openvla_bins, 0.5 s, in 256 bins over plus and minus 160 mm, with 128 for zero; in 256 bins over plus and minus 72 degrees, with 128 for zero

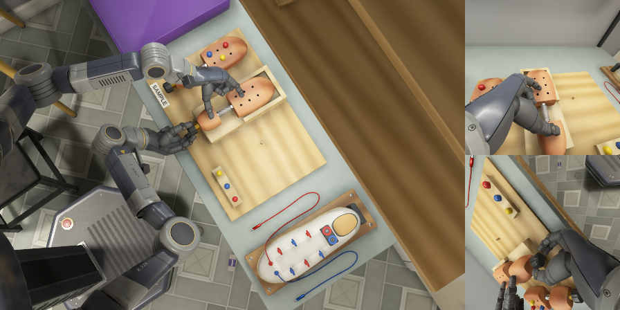R -120 -66 1294, 84 -49 25, 3 50 87, 38, tips 15 20 125, 24 73 125, 6 73 125, -10 41 64, -22 40 58. L -18 -140 1269, 33 69 65, -80 57 -19, 61, tips 19 5 124, 15 -97 125, 6 -44 74, -10 -40 66, -21 -39 60. Base. Camera 1329, 1 -16 -99

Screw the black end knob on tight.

128 128 129 62 166 108 100 128 128 128 128 128 128 128 128 128 128 127 129 128 128 129 128 128 128 128 128 128 123 128 128 128 128 128 128 128 128 128 128 128 128 128 128 128 128 128 128
